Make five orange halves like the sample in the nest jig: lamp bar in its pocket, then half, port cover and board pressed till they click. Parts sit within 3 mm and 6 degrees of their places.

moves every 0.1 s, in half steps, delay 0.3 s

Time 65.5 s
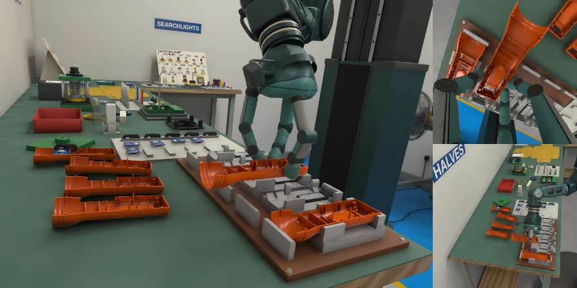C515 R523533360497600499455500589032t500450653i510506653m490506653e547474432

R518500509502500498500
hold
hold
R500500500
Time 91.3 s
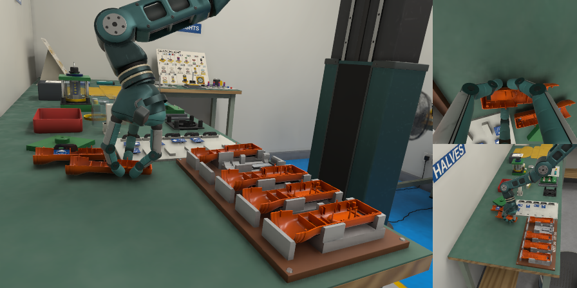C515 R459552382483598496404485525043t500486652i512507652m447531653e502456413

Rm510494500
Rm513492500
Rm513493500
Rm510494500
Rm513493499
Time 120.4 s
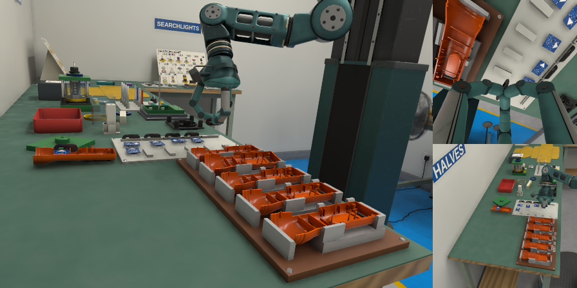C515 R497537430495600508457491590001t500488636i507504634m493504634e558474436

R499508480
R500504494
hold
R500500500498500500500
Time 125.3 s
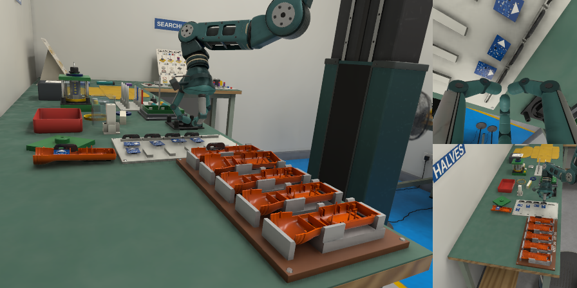C515 R483545460494600508457490590013t500485636i513507636m487507636e537473443

R500514500
hold
hold
hold
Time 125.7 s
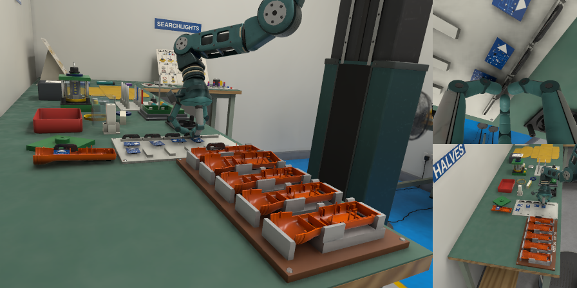C515 R482554459497600506457493590013t500485636i513507636m487507636e532472445

Rt500505500i496498500m504498500
hold
R502500500t500502500
Rt500501498i499499498m501500498
Rt500503497i497498496m503498496
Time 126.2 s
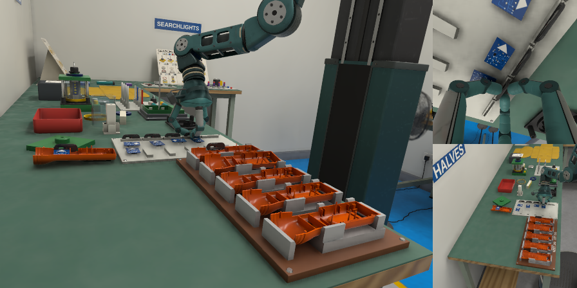C515 R482554459497600506457493590010t500486637i511507636m489506636e532472445

Rt500505495i494497494m506497494
R500490500502500502500t500505496i495497496m505497496
R500472500504500508500t500507496i494497497m506497497
R502448498506500514500t500505498
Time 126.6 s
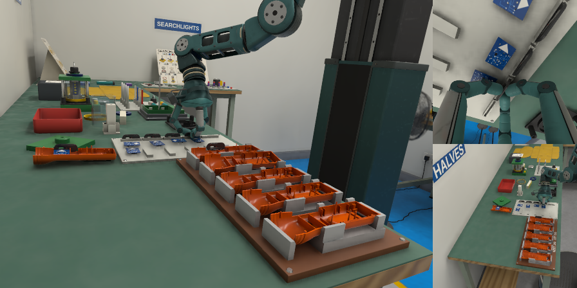C515 R482554459497600506457493590005t500487636i508505634m492505634e532472445

R502424498509500518500
R511426474506500514500t500505497i494496496m506496496
R528450433500500504500t500506497
R539478399494500492500
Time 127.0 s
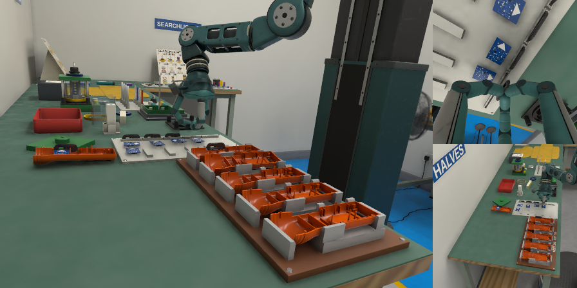C515 R482548459492599509457488590003t500489635i508505634m492504634e537473442

R542498385491500480500
R544506379491500480500t500506496i493496495
R544506379
R548502378
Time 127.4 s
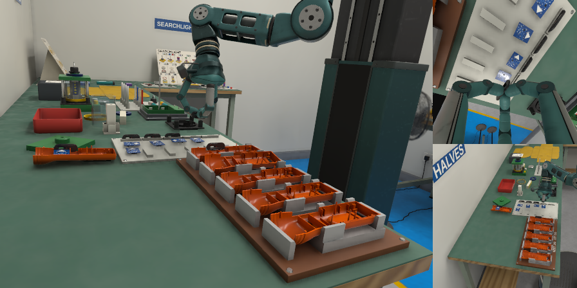C515 R487537447488599510458486590003t500489636i508505635m492504635e549474437

R550500378
R546502382
R542502389
R535504411
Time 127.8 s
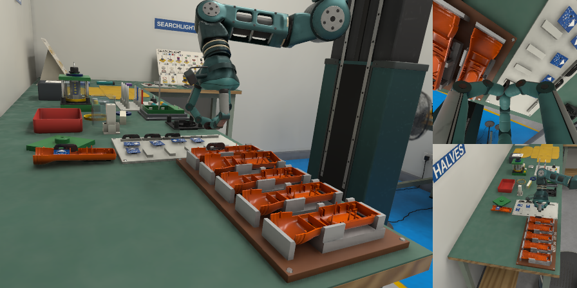C515 R498538418497600508457492590003t500489636i508505635m492504635e557474437

R522510443
R509510472
hold
hold
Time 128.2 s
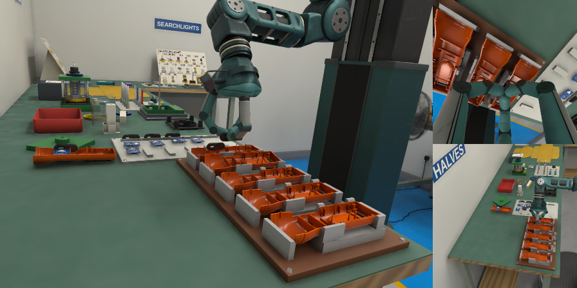C515 R506538397496600507457492590003t500489636i508505635m492504635e558473441

R500500500
hold
R500510498
R500526500
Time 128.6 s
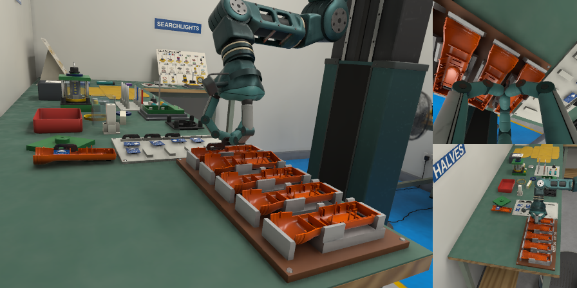C515 R507539395497600507457493590003t500489636i508505635m492504635e557474441

R500534500
R500530500
R500520500
R498516502i495497496
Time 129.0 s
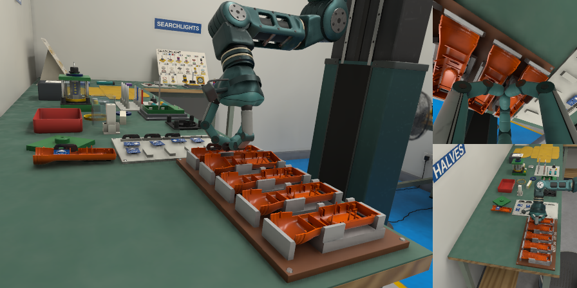C515 R507543395497600507457493590003t500489636i508505635m492504635e557474441

R498512500
hold
R502504500
hold
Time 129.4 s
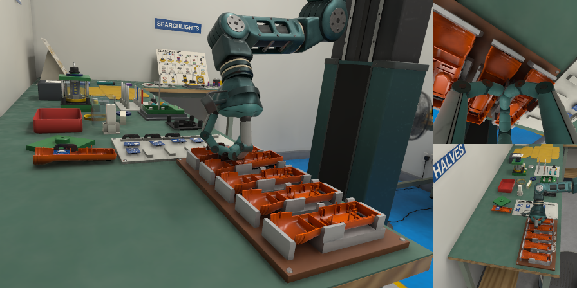C515 R507547395497600506457493590001t500489636i507504634m493504634e556474441

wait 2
Rt500503498i497498498m503498498
Rt500501500i499500500m501500500
Rt500499500i501500500m499500500
Rt500498500i502501500m498501500
R502500500t500497500m498501500
Rt500497500i502501500m498501500
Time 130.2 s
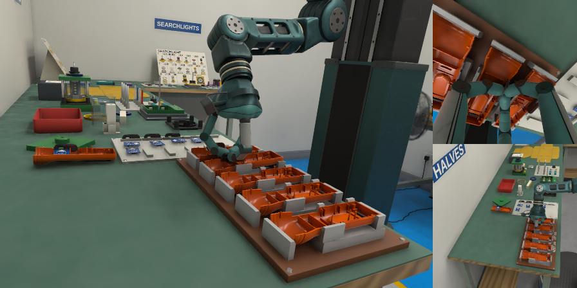C515 R507547395497600506457493590002t500488636i507504635m493504634e556474441

Rt500497500i502501500m498501500
hold
R502490500
R502474500t500498501
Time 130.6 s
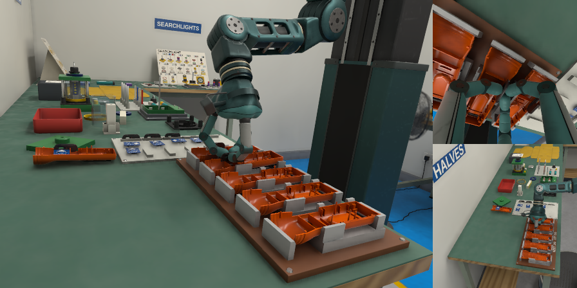C515 R507547395497600506457493590006t500486636i509505635m491505635e556474441

R494460510
R481452531t500500501i501501500m499500500
R464458555502500504500t500501500i502501501m498501501
R449476580502500506500t500502500i502501501
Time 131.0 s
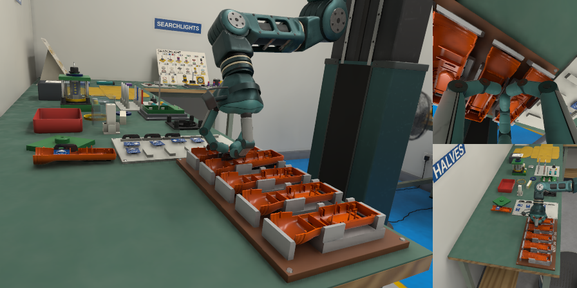C515 R507544395497600506457493590010t500484636i510506635m490506634e557474441

R439490596502500506500t500501500i502501501m498501502
R437494600504500506500
R437494600504500506500
R437494600504500506500
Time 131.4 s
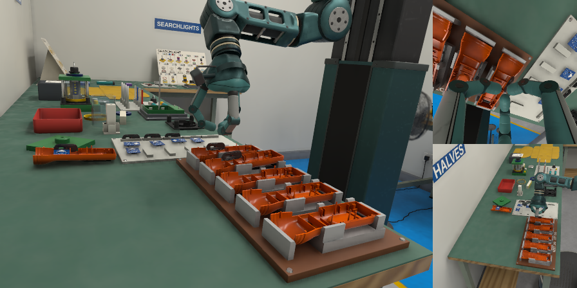C515 R499537408494600506457492590012t500485636i512507636m488507635e558474440

R437494600504500508500
R437494600504500508500
R441494596504500506500
R445494588504500506500
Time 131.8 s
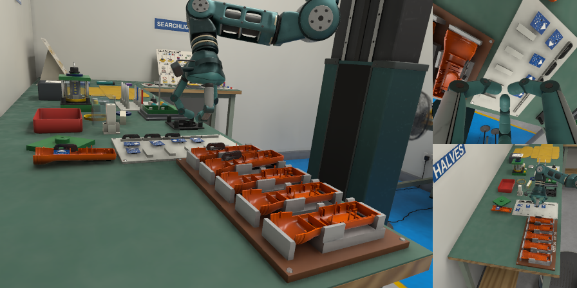C515 R485535430490599508458488590013t500485636i513507636m488507636e551474436

R456496569
R470496547504500502500
R483498525
R494500508502502502500
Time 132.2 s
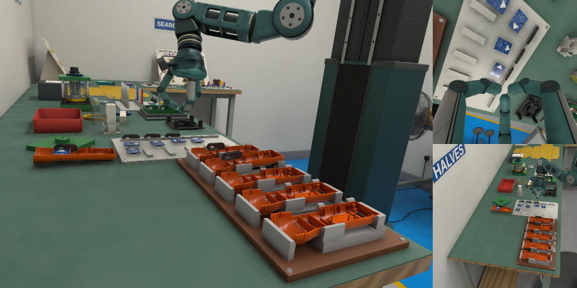C515 R474534448485598509458485590013t500485636i513507636m488507636e539473440

hold
hold
hold
R500504500
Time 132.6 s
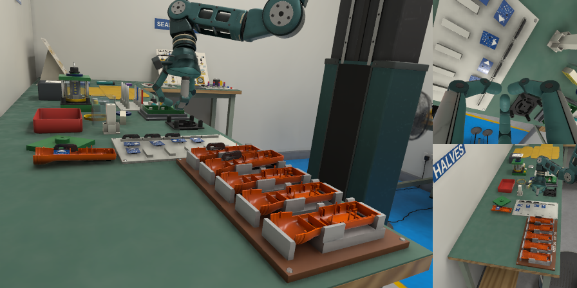C515 R470534454484598511459483590013t500485636i513507636m488507636e534472442

R500518500e500518500
R500534500e500536500
R500542500e500544500
R500538500e500542500
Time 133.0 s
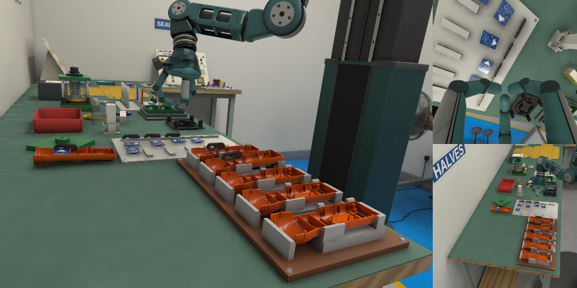C515 R470534454484598511459483590013t500485636i513507636m488507636e534473442

R500528500e500530500
Re500514500
hold
hold
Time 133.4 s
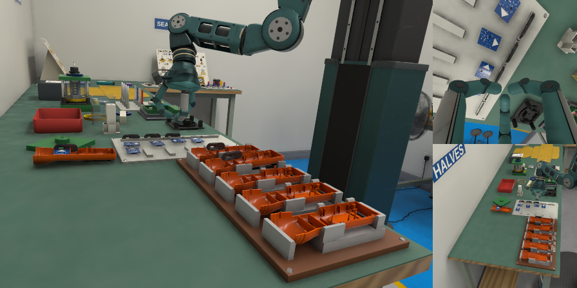C515 R470543454484598511459483590013t500485636i513507636m488507636e534481442

hold
R496524496496500490500
R492544494493500480500
R492544494493500480500
R494534496496500486500
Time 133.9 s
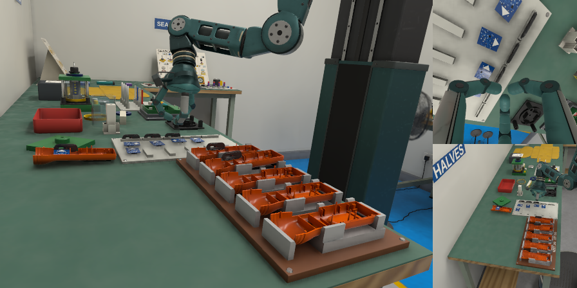C515 R470543454484598511459483590013t500485636i513507636m488507636e534482442

R498524498
R500514498
R502506500
hold
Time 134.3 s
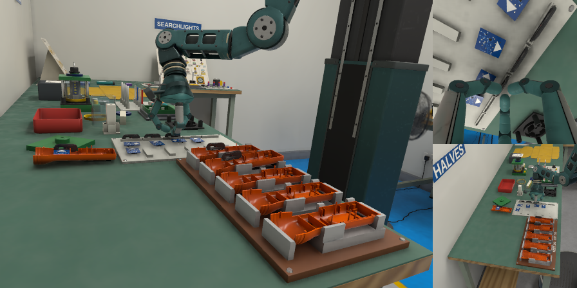C515 R469552453497600507458493590013t500485636i513507636m488507636e525480445

hold
hold
Rt500505500i496498501m504498500
hold
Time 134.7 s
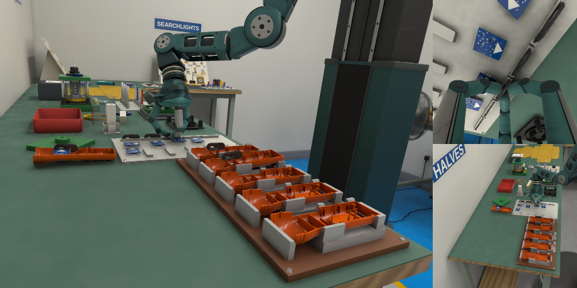C515 R469554453497600507457493590013t500485636i513507636m488507636e524480445

Rt500501500i500500499m501500500
Rt500502497i499499497m502499497
Rt500504495i496498495m504497495
R498500502t500506495i494496495m506496494
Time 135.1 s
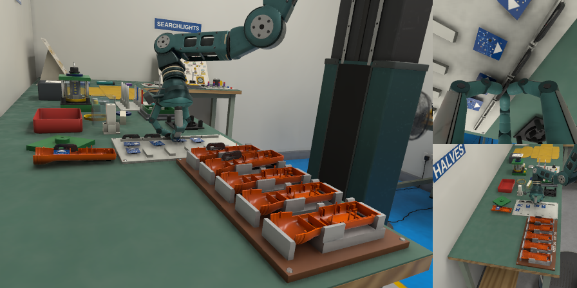C515 R469554453497600506457493590008t500487637i510506637m490506636e524480445

R498490502502500504500i495497497m505497497
R498472502504500512500t500507496i496498498
R500452500507500522500m505497498
R506436498509500528500i496498498
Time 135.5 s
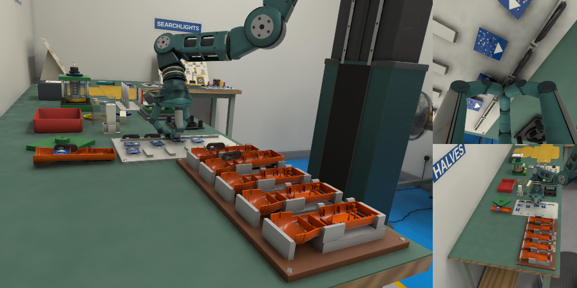C515 R469554453497600506457493590004t500487636i507504633m492504633e524480445

R515430483507500528500t500506497i495497498
R529436457503498520500m505497497
R544456429498498506500t500507496
R553484408494500490500
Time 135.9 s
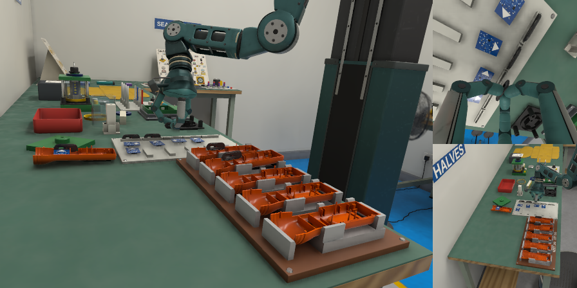C515 R469545453483598511459483590002t500488636i507504633m493504634e534482442

R559504398491500478500
R561512396491500470500
R563512396493500472500
R565510394495498480500
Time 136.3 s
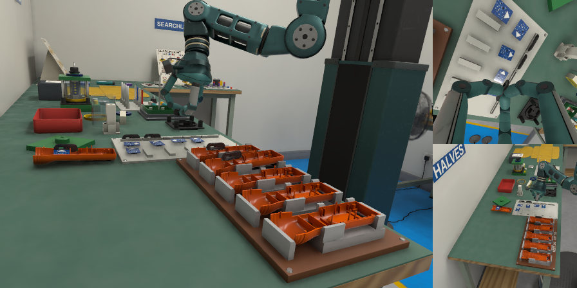C515 R476535442476596511460480589001t500488636i507504634m493504634e547484437

R565506394498498490500
R567502394
R567500392
R565500394
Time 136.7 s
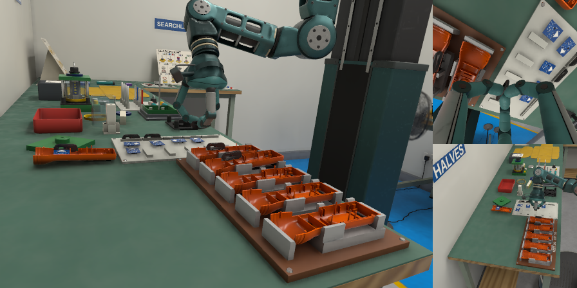C515 R491537417495600507457492590001t500489636i507504634m493504634e551484437

R561500398
R557502406
R546506426
R528508451
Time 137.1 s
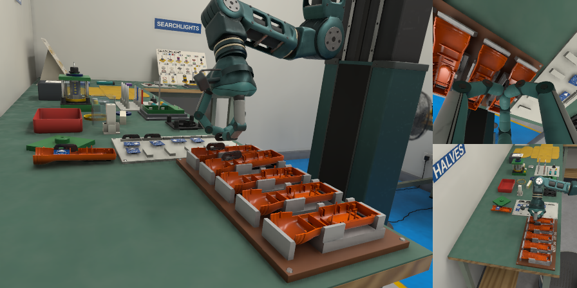C515 R505538395496600507457492590001t500489636i507504634m493504634e555484440

R513508476
R506506492
hold
R500500500
